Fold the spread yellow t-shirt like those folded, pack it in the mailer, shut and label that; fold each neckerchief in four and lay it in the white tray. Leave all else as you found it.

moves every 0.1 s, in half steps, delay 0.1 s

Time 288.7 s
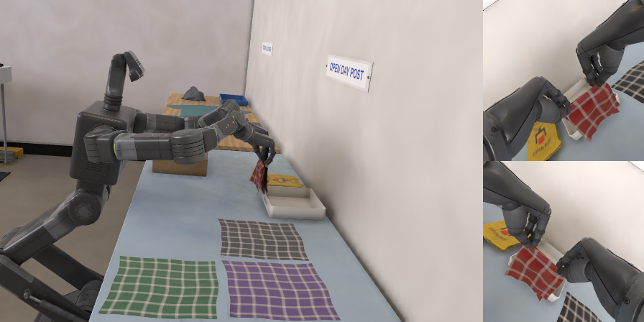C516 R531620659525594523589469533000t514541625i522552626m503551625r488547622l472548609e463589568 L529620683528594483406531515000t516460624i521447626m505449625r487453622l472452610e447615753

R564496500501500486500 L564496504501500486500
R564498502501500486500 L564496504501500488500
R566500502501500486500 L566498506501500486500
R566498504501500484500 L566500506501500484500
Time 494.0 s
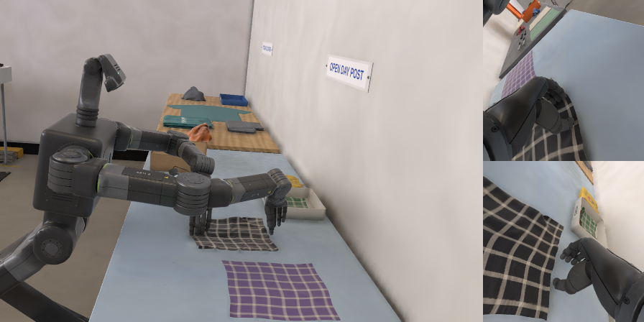C516 R536662598509600500504500600045t515517625i521576626m504577625r487578622l472579609e471611527 L470669598500600499492501600046t515484624i521424626m504423625r488423622l472421609e438620692

R469502531499486510500
R469510529499488510500
R474524522501490510500 Lm499500500
R483532515501492508500 Li501499500
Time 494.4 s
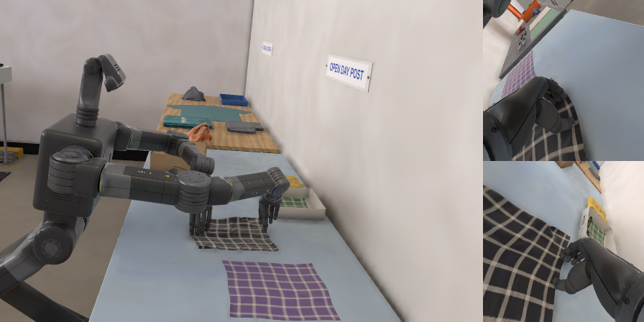C516 R530663604503600500495501600045t515517625i521576626m504577625r487578622l472579609e471612534 L470669598500600499492501600045t515483624i521424626m504423626r488423622l472421609e438620692

R492532505
R496524500
R498512498
R498502498
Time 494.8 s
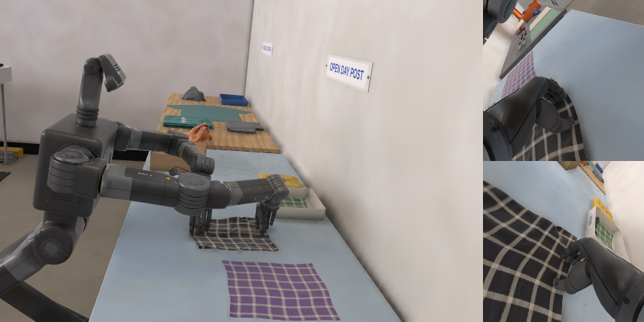C516 R528669606500600500492500600045t515517625i521576626m504577625r487577622l472579609e470616538 L470669598500600499492501600045t515483624i521423626m504423625r488423622l472421609e438620692

Ri500501500 Lm500500499
hold
Rt501500500 Li500499500
Lm500500501
Rt500505500i500495500m500495500r500494500l500494500 Lt500496501i500505500m500504501r500505500l500505500
hold
Rt500505500i500495500m500495500r500494499l500494500 Lt500495500i500506500m500505500r500505500l500505500
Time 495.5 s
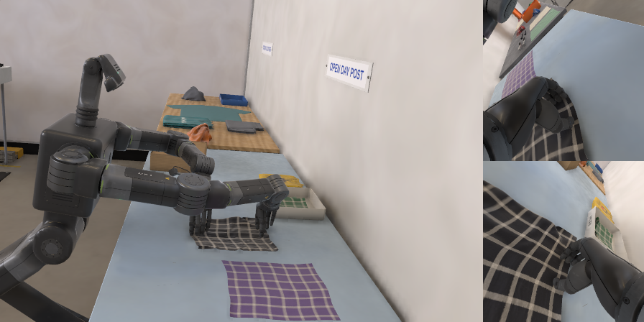C516 R528669606500600500492500600041t515518625i521574626m504574625r487574622l472576609e470616538 L470669598500600499492501600042t515482625i521425626m504425625r488425622l472424609e438620692

Rt500505500i500495500m500495500r500494499l500494500 Lt500494500i500506500m500505500r500505500l500505500
Ri500495500m500495500r500494500l500495500 Lt500494500i500506500m500505500r500505500l500505500
Rt500505500i500495500m500495500l501495500 Lt500495500i500506500m500505500r500505500l500505500
Rt500505500i500495500m500495500r500495500l501495500 Lt500494500i500506500m500505500r500506500l500505500
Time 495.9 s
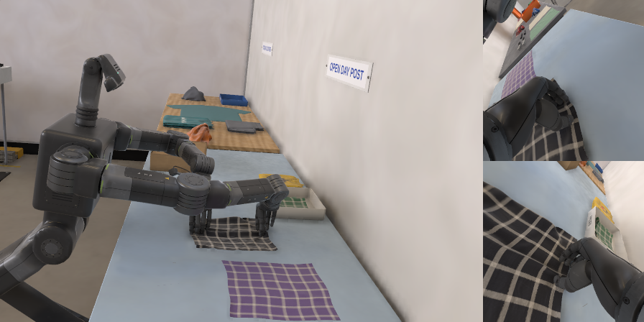C516 R528669606500600500492500600030t515523625i521568626m504568625r487567622l472569609e470616538 L470669598500600500492500600031t515478625i521433626m504432625r488432622l472430609e438620692

Rt500506500i500495500m500495500r500495500l500495500 Lt500493500i500506500m500505500r500505500l500505500
Rt500506500i500494500m500495500r500495500l500495500 Lt500492500i500506500m500505500r500506500l500505500
Rt501506500i500494500m500495500r500495500l500495500 Lt500492499i500506500m500506500r500506500l500505500
Rt501506500i500494500m500495500r500495500l500495500 Lt500491499i500506500m500506500r500506500l500505500
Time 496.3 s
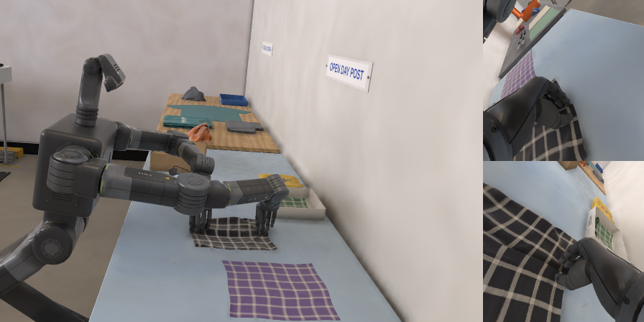C516 R528669606500600500492500600018t514528625i521562626m504561625r487561622l472562609e470616538 L470669598500600500492500600020t515474625i521440626m504438626r488439622l472436609e438620692

Rt500506500i500494500m500495500r500495500l500495500 Lt501491499i500506500m500506500r500506500l501506500
Rt500507500i500494500m500495500r500495500l500495500 Li500506500m500506500r500506500l501506500
Rt500507500i500493500m500495500r500494500l500495500 Lt500494500i500506500m500506500r500506500l500506500
Rt500507499i500493499m500495500r500494500l500495500 Lt500495500i500507499m500506500r500506499l500505500
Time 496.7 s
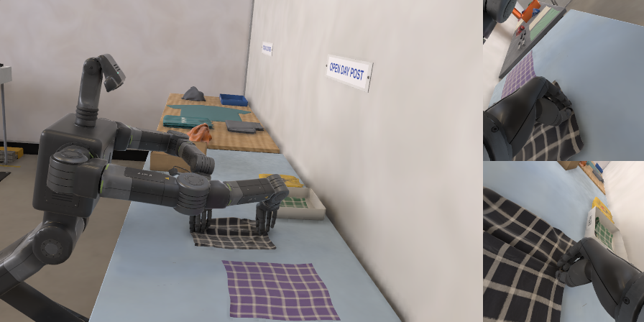C516 R528669606500600500492500600005t515534625i521555626m504555625r487554622l472556609e470616538 L470669598500600499492501600003t515465624i521447626m504446626r488447622l473444609e438620692

Rt500508499i500493498m500495500r500494500l500495500 Lt500494500m500506500r500506499l500505500
R498504498t500509499m500494500l500495500 Lt500496499i499503499m500504499l500505500
Rt501505498i500497499m500499499 Lt500492498i499506498
Rt501510497i499494498m500498498 Lt501487496i499509497m501503498
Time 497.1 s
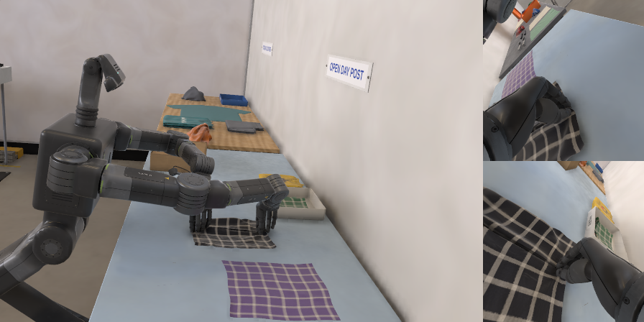C516 R528669606500600500492500600000t515538626i522550626m504550626r487548622l472550609e470616538 L470669598500600499492501600000t515463625i521449626m504451626r488453621l472450610e438620692

Rt501513496i499492497m500497498
hold
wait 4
R498492498t502516494i498491496m501496498 L498494500t501483494i498510496m500505498
R498480498t502519493i498489496m501495498 L498480500t502481493i498511495m500505497e502484502
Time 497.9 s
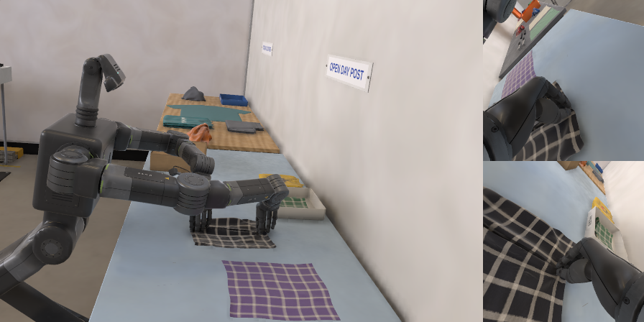C516 R528669606500600500492500600000t515539625i522550626m503550625r487547622l472549609e470616538 L470669598500600500492500600000t515463625i522450626m504450626r488453621l472451609e438620692

R498462498 L496462500
R496448498e506468497 L494450501t502481493
R494444499500498500500 L492444503
R494444501 L494444505500498500500
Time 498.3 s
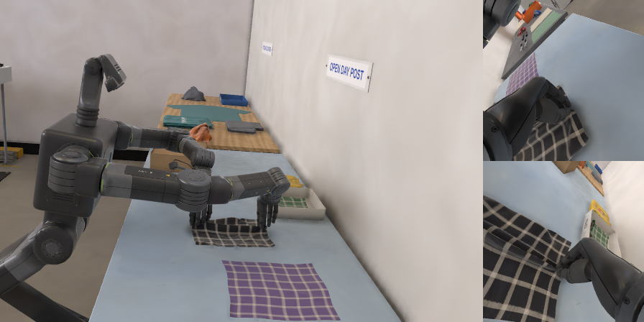C516 R528662606500600500492500600000t514540625i521550626m504549626r487547622l472549609e471612537 L470662598500600500492500600000t515462625i523450626m504451625r488453621l472451609e438617693

R494446505 L495446508
R494446505 L493448509
R491446507500498500500 L493446507
R492446505 L491446507502498500500
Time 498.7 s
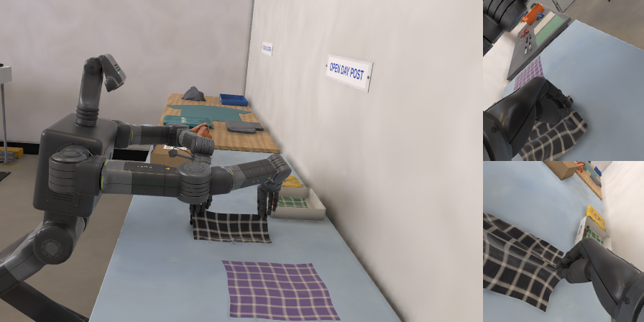C516 R527651607500600500491500600000t514540625i521550626m504550626r487547622l472549609e471606537 L469651600500600499491501600000t515462625i523450626m504451625r488453621l472451609e438612694

R490444505 L491446507
R492446503 L491448507e497470506
R492446505 L493446507
R492448505 L493448507
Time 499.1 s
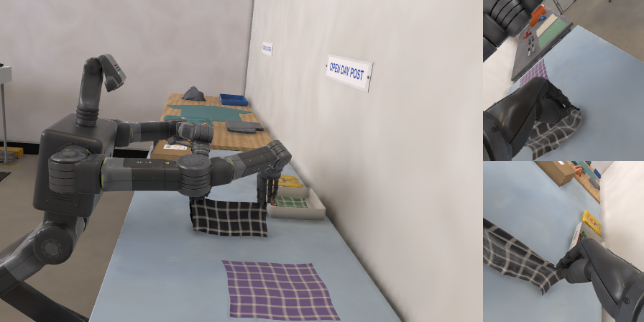C516 R526641608500600500490500600000t514540625i521550626m504550626r487547622l472549609e471601537 L468641602500600500490500600000t515462625i523450626m504451625r488453621l472451609e437607695

R492456503e497472510 L494456505
R494470499 L494470503
R496484498 L496484500
R496494498
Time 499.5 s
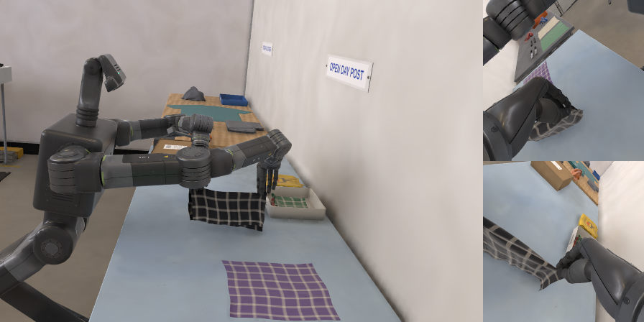C516 R525633609500600500490500600000t514540625i521550626m504550626r487547622l472549609e471596539 L467633603500600500490500600000t515462625i523450626m504451625r488453621l472451609e436602696

hold
hold
hold
hold
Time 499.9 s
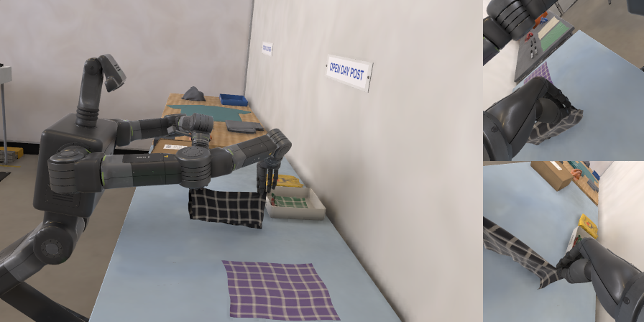C516 R525633609500600500490500600000t514540625i521550626m504550626r487547622l472549609e471596539 L467633603500600500490500600000t515462625i523450626m504451625r488453621l472451609e436602696

hold
R496498496
hold
hold
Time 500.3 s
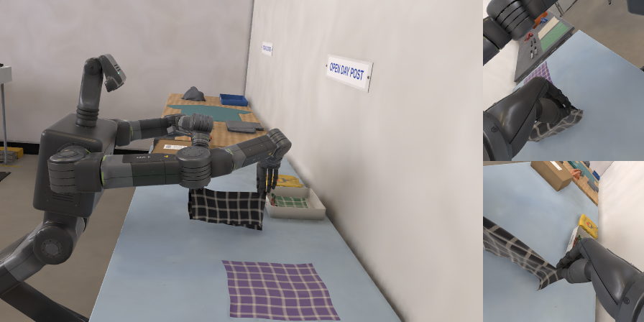C516 R525633609500600500490500600000t514540625i521550626m504550626r487547622l472549609e471596538 L467633603500600500490500600000t515462625i523450626m504451625r488453621l472451609e436602696

hold
hold
hold
R498498498
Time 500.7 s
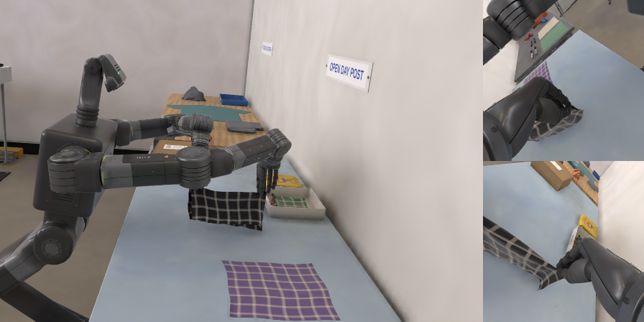C516 R525633609500600500490500600000t514540625i521550626m504550626r487547622l472549609e471596538 L467633603500600500490500600000t515462625i523450626m504451625r488453621l472451609e436602696

hold
hold
hold
hold
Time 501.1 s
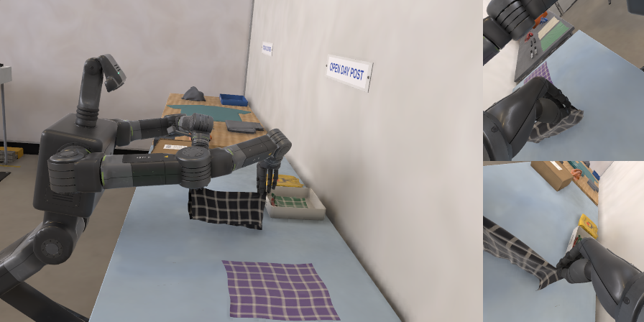C516 R525633609500600500490500600000t514540625i521550626m504550626r487547622l472549609e471596538 L467633603500600500490500600000t515462625i523450626m504451625r488453621l472451609e436602696

hold
hold
hold
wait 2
R497498488 L499498488
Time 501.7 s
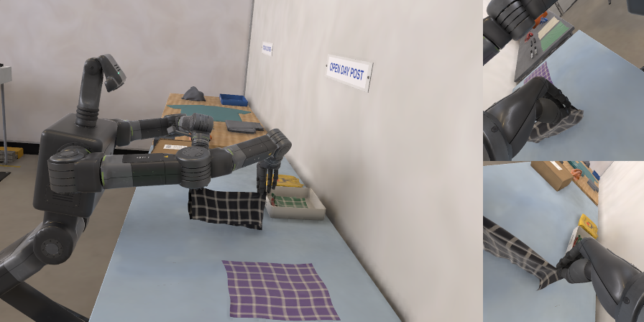C516 R525633609500600500490500600000t514540625i521550626m504550626r487547622l472549609e471596538 L467633603500600500490500600000t515462625i523450626m504451625r488453621l472451609e436602696

R498498476 L498498476
R499498462 L499498462
R500498452 L500498454
R500498450 L500498450
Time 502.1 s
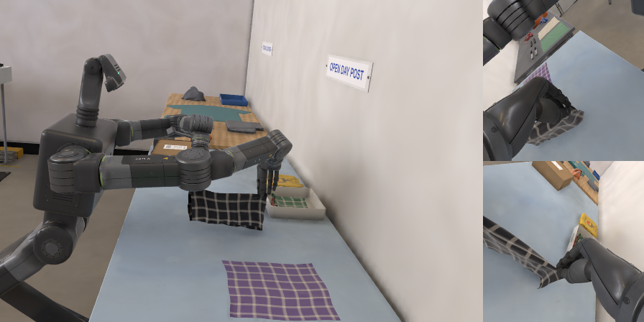C516 R525633604500600500490500600000t514540625i521550626m504550626r487547622l472549609e471596534 L467633598500600500490500600000t515462625i523450626m504451625r488453621l472451609e439602693

R498498450 L498498450
R498498452 L498496450
R498498450 L500498452e525490462
R500496450 L500498450e523486464
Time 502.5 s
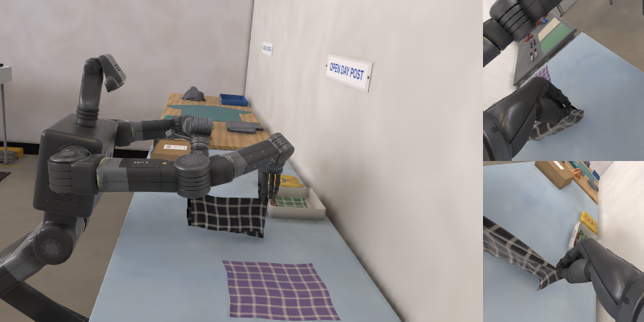C516 R526633594500600500490500600000t514540625i521550626m504550626r487547622l472549609e471597525 L468633588500600500490500600000t515462625i523450626m504451625r488453621l472451609e445601686

R500496450 L500498452e523492462
R500498452e495496467 L498496450e524496460
R500498452 L498498452e522498460
R500496452 L500498452e520494460
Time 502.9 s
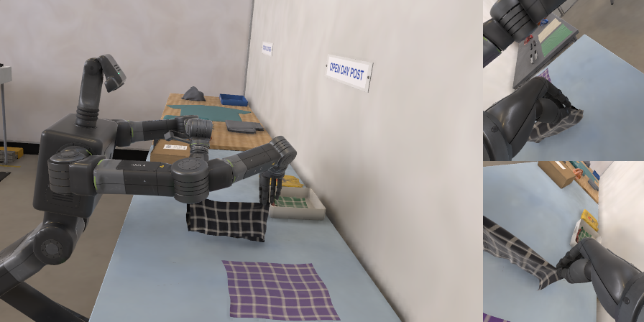C516 R526633584500600500490500600000t514540625i521550626m504550626r487547622l472549609e471598517 L468633579500600500490500600000t515462625i523450626m504451625r488453621l472451609e450599678

R498498454 L500500454
R499498462 L499498462
R498498472 L498498474
L499498488
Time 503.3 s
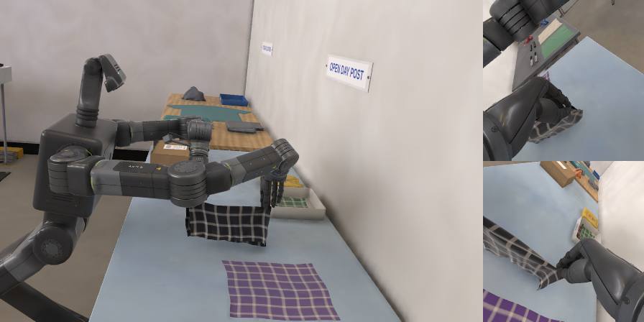C516 R527633576500600500490500600000t514540625i521550626m504550626r487547622l472549609e470598510 L468633570500600501490499600000t515462625i523450626m504451625r488453621l472451609e454598670

hold
hold
hold
hold
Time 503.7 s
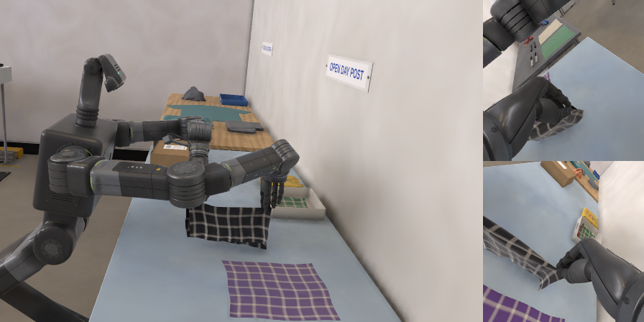C516 R527633575500600500490500600000t514540625i521550626m504549626r487547622l472549609e470598509 L469633569500600500490500600000t515462625i523450626m504451625r488453621l472451609e454597668

R498496500
hold
hold
hold
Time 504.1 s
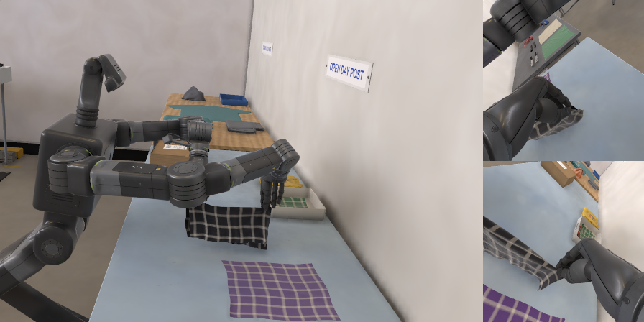C516 R527633575500600500490500600000t514540625i521550626m504549626r487547622l472549609e470598509 L469633569500600500490500600000t515462625i523450626m504451625r488453621l472451609e454597668

hold
hold
hold
hold
